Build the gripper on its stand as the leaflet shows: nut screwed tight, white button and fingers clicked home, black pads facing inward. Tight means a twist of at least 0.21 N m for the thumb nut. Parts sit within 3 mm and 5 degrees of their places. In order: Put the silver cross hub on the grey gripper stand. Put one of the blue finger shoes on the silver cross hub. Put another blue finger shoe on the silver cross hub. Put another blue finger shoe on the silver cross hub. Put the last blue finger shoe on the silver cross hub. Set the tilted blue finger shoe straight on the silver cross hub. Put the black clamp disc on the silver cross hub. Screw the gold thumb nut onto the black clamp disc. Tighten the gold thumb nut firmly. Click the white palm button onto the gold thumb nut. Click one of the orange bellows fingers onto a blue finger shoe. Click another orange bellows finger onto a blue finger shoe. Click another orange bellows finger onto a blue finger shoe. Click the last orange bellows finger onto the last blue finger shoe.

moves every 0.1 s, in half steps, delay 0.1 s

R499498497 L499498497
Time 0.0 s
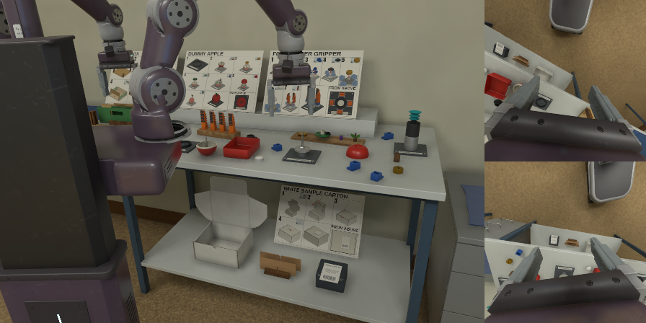C523 R528573497499600500400499503094e482471472 L401564544500600500400500503094e373472491

B501500498
B502502494
B503503487
B505505480
B508506473
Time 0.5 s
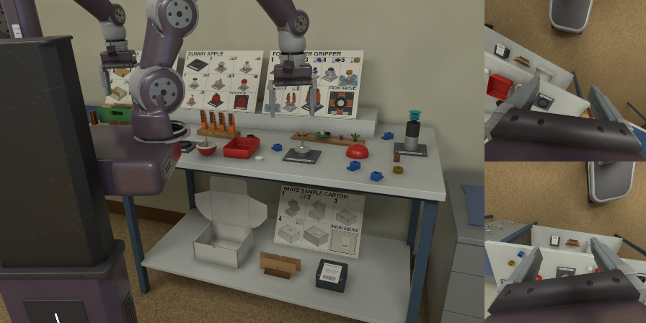C523 R529573493499600500400499508094e482471471 L404564546500600500400500507094e373472494

B510508467
R497498501 L497500501 B511509461
B513511454
B515512449
B517513443
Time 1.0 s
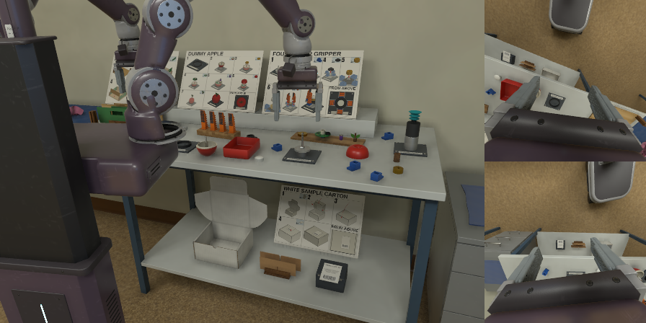C523 R531573481499600500402499522094e480471465 L414564551500600500402500521094e377472504

B518514438
B520515433
B521516430
B522516426
B523517423
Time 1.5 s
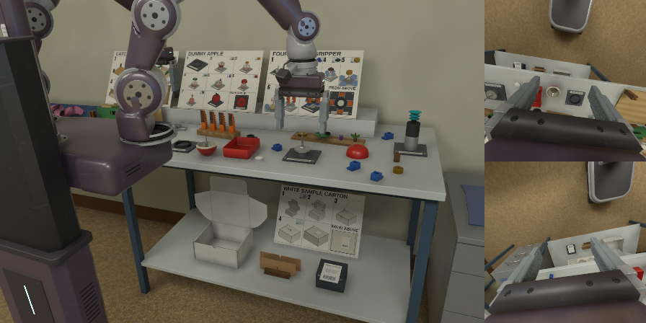C523 R529573459499600501411499545094e477471456 L434564556500600500411500545094e386472520

B524518419
B525518417
B525518416
B526519414
B526519413
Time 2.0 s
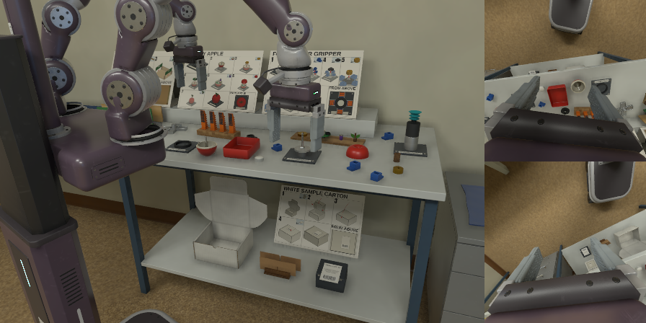C523 R521573433499600501429499570094e470471447 L459564555500600500429500570094e403472535

B526519413
B525519414
B525519415
B525519415
B524518419
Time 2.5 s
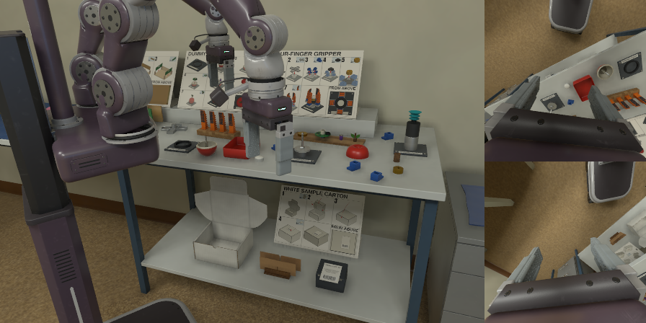C523 R503573411500600501455499589094e459471440 L483564546500600500454500589094e424472545

B523517421
B523517424
B522516427
B520515432
B518514437
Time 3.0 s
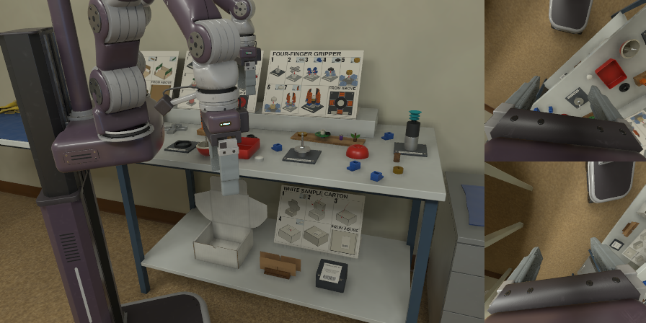C523 R482573396500600501483499599094e449471436 L503564530499600500483500599094e444472547

B517514441
B516513445
B514511451
B513510457
B511509463
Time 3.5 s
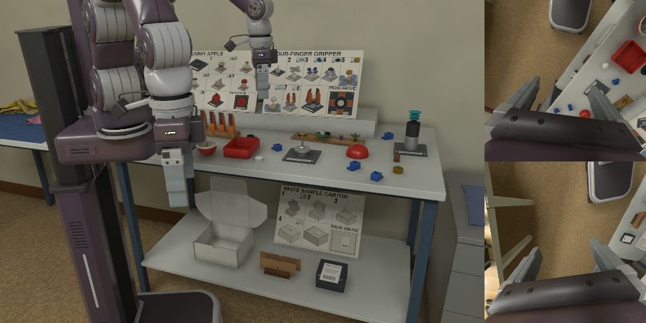C523 R468573391500600501500499600094e441471436 L511564519500600500500500600094e458472546

B509507469
L497498503 B507505476
B505504483
B503503489
hold
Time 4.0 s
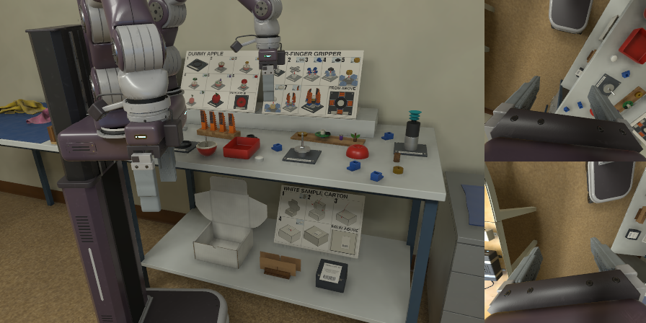C523 R461573389500600501508499600094e438471436 L515564514500600500508500600094e463472544

hold
hold
hold
hold
L497500508
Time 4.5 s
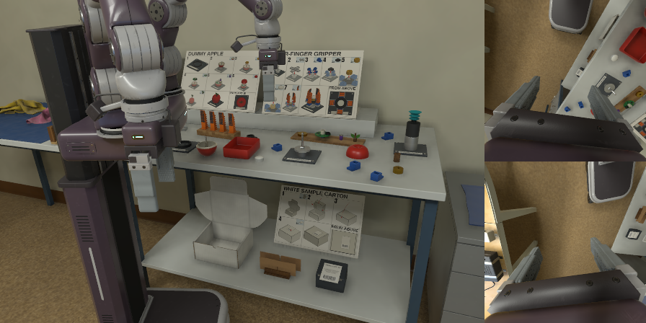C523 R461573389500600501509499600094e438471436 L515564513500600500508500600094e463472544

L495504526500498500500
L492508548500496500496
L487516582500492500500
L483522613500490500497
L478526628500490500500
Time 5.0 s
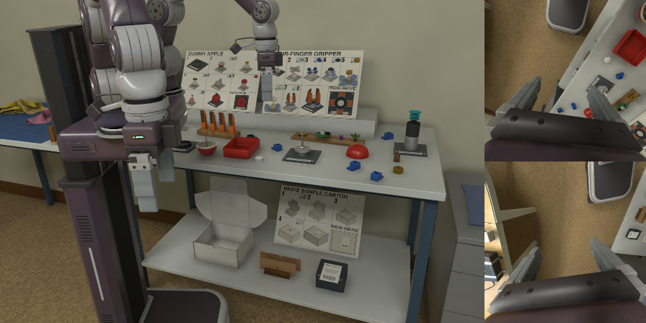C523 R461573389500600501509499600094e438471437 L512568533499600499502501600087e461470552

L476526629500488500497
L471528631502488501500
L467528628503488499497
L464528627503488499500
L462528626504488501497
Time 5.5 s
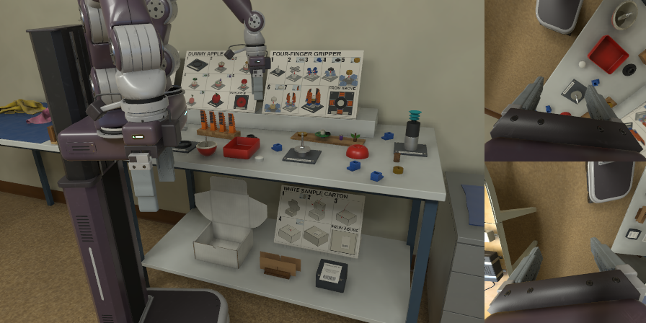C523 R461573389500600501509499600094e438471436 L506575563500600498493502600081e457469564

L457528627504488501500
L452530625504488501497
L448530624504488499500
L445532621504488501497
L441530619504488501500
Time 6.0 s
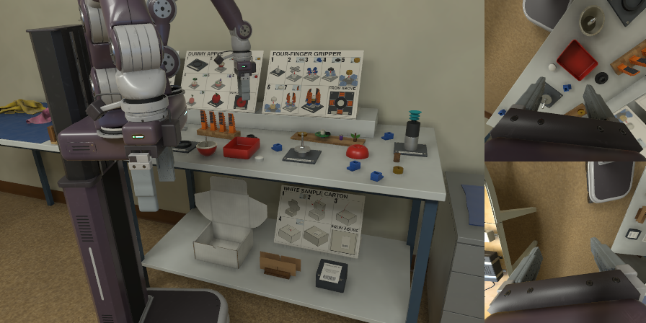C523 R461573389500600501509499600094e438471436 L494583596500600498482502598072e457471578

L438530616504486501496
L432530614504486501500
L429530611504488501497
L424532612504488501500
L422530607504488501497
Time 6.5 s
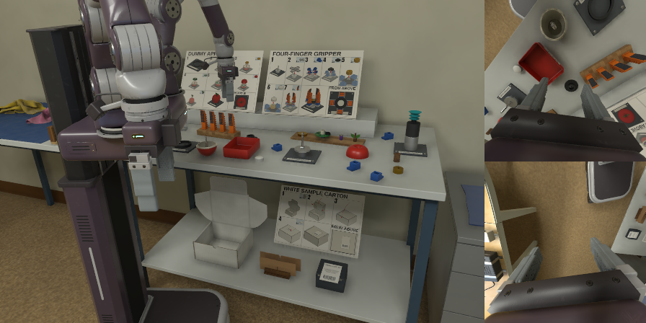C523 R461573389500600501509499600094e438471436 L474593628501600498469502595062e454476596

L419530603504488501500
L415530602503488503497
L412530599503488503500
L409530596502488501497
L405530593502488501500
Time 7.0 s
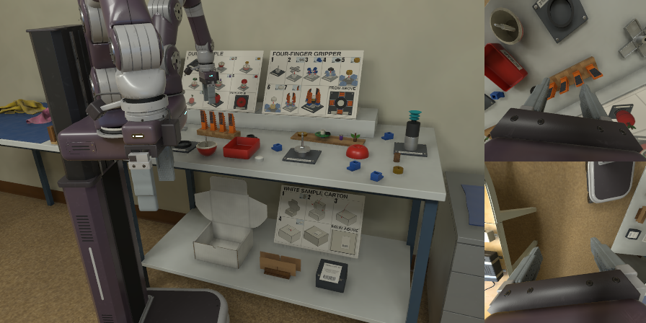C523 R461573389500600501509499600094e438471436 L452601654501600498459502591056e444486614

L402530591503488503497
L399528588503488503500
L398528584503488503497
L397528579503488503500
L399532574502488501500
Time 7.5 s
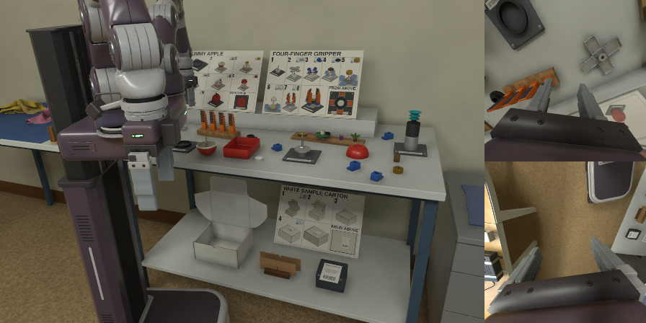C523 R460573389500600501509499600094e438471436 L425609676500600499449501586050e429499629

L411542563502490501500
L431550548503492503500
L461548527503496503500
L486536510
L499520502
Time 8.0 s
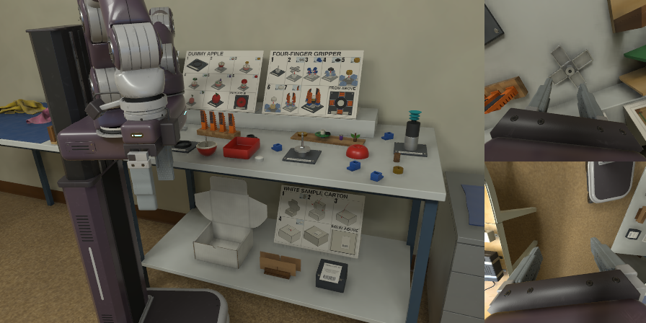C523 R460573389500600501509499600094e438471436 L413619685500600499445501584050e420514636

hold
hold
hold
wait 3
L503496499
hold
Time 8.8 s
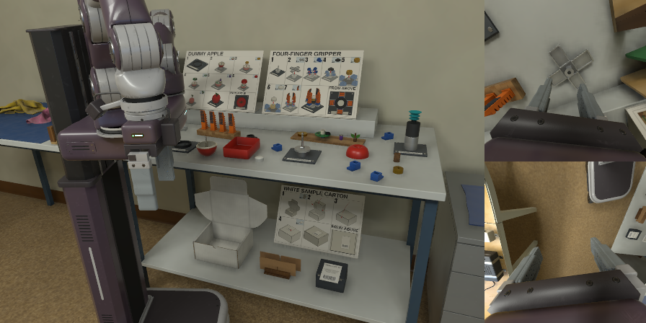C523 R460573389500600501509499600094e438471436 L413620685500600500445500584050e420514636

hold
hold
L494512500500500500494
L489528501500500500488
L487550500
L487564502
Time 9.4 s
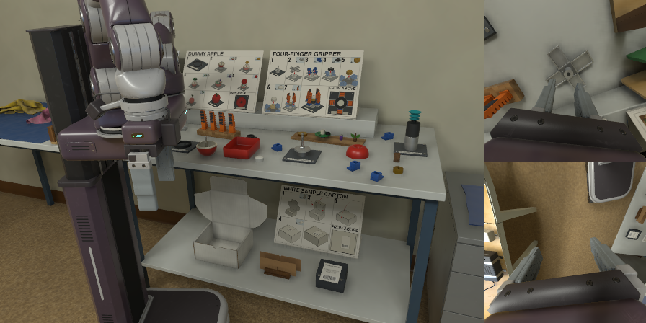C523 R460573389500600501509499600094e438471436 L412626685500600500445500584038e419519638

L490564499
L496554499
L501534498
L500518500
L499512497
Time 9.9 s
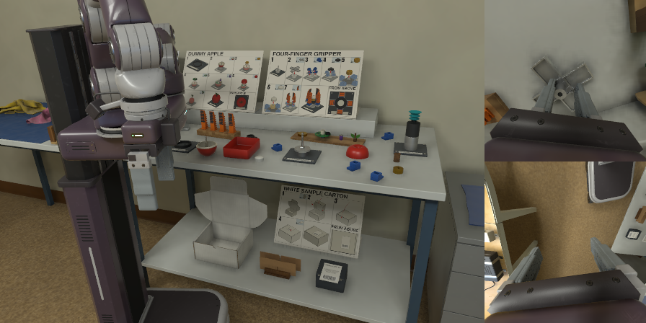C523 R460573389500600501509499600094e438471436 L410637686500600500445500584038e418529640

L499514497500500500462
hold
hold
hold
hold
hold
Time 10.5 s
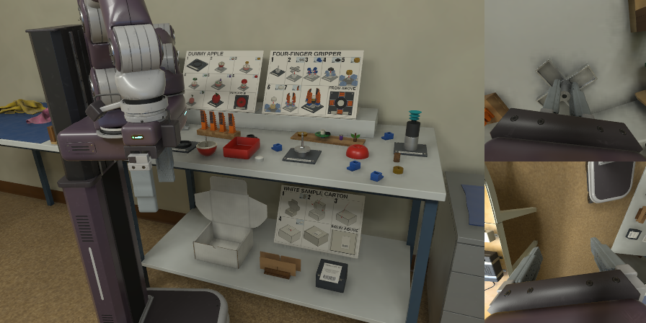C523 R461574389500600501509499600094e438471436 L410637686500600500445500584021e418529640

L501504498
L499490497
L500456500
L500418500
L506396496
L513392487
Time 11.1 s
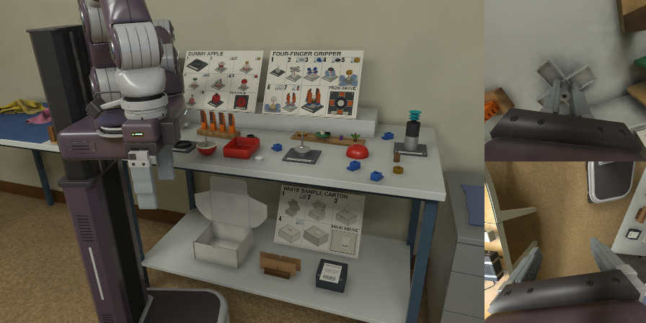C523 R460573390500600500508499600094e438471437 L410626686500600500445500584021e418517637

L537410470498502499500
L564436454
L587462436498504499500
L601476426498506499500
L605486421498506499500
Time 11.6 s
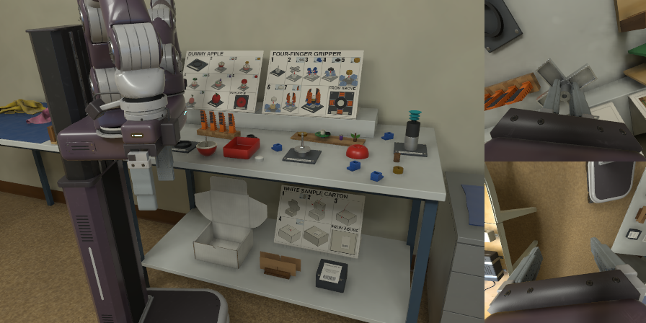C523 R460573389500600501509499600094e438471437 L428608673500600501448499585021e429498627

L605490421498506499500
L605494421498506499500
L605496421499506497500
L605498421499506497500
L605498421
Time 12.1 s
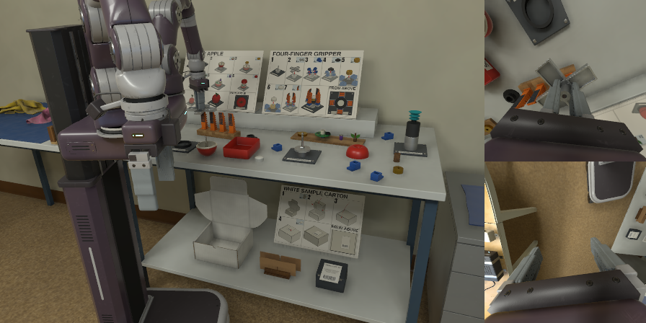C523 R461573389500600501509499600094e438471437 L452608654499600501452499588021e446491618

L605498421499504497500
Re499500502 L605498419499506497500e569486464
L603498419498506499500
L603498421498506499500
L605498421499506497500
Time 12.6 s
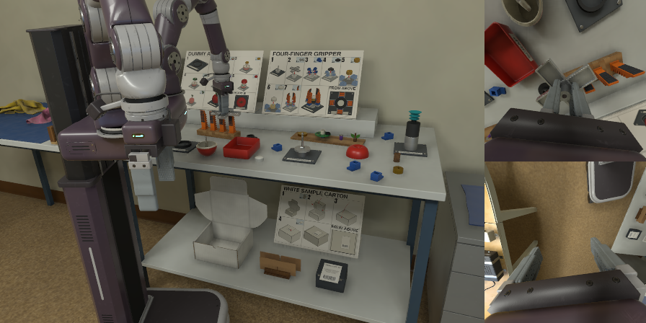C523 R461573389500600501509499600094e438471437 L482608632498600501456499590021e464488607

L605500421499506497500
L603500421499506497500
L602502423497506497500
L602502423497506497500
L605502421499506497500
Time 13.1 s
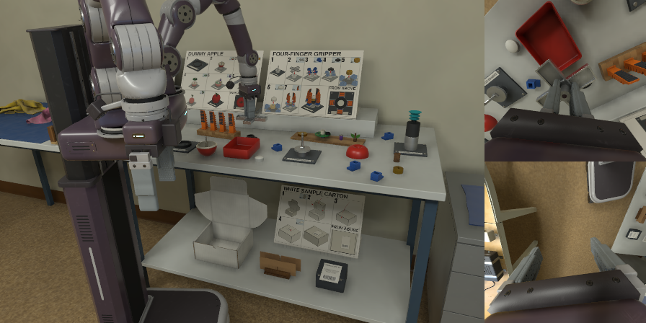C523 R461573389500600501509499600094e438471437 L509609611499600500461500592021e480491593

L602502423
L602502423499504497500
L605502421499506497500
L601502424499506497500
L594506428499506497500
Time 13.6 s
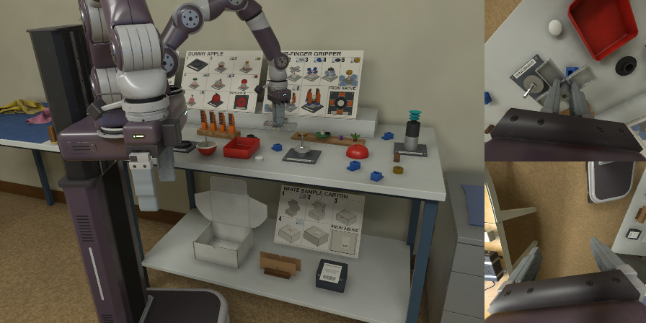C523 R461573389500600501509499600094e438471437 L534610592499600500465499594021e494499580

L585508436
L560508455499504497500
L532508475
L510504491
hold
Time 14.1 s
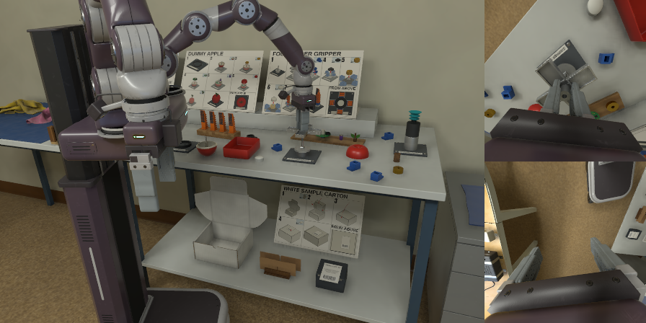C523 R461573389500600501509499600094e438471437 L550612580500600500468500595021e500507574

hold
hold
hold
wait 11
L496500501500498500500
L491500501
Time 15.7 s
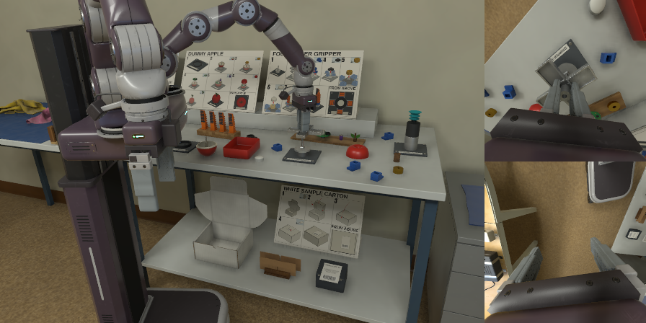C523 R461573389500600501509499600094e438471437 L550612580500600500467500594021e500507574

L487500502500498500500
L488502504500496500500
L491504503
L493504502
L496506501
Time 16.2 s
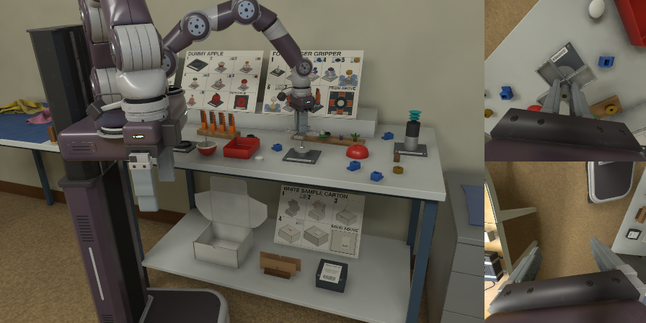C523 R461573389500600501509499600094e438471437 L547614580500600500466500594021e500506574

L497508501
L499508502
L499512502
L499498502
hold
